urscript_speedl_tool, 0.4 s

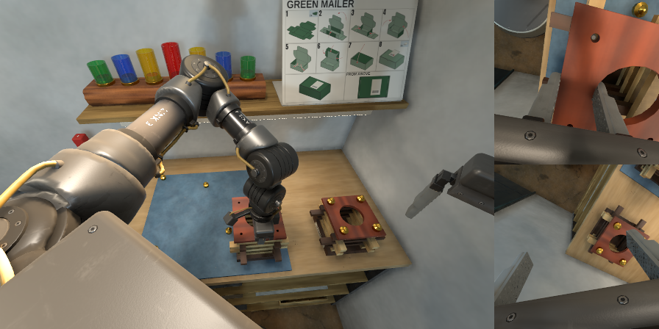R 319 292 137, 0 100 0, -73 0 68, 110. L 38 576 272, 0 100 0, -9 0 100, 37. Base. Head 32 46. Camera 760, 0 72 70, 100 0 0

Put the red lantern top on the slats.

speedl(in_tool([0.000, 0.000, 0.000, 0.00, 0.00, 0.00]), a=5) # right
rq_move(0) # right
speedl(in_tool([-0.005, 0.003, 0.020, -0.01, 0.00, 0.03]), a=5) # left
rq_move(192) # left
set_base([0.000, 0.000, 0.000])
set_head([0.00, 0.00])
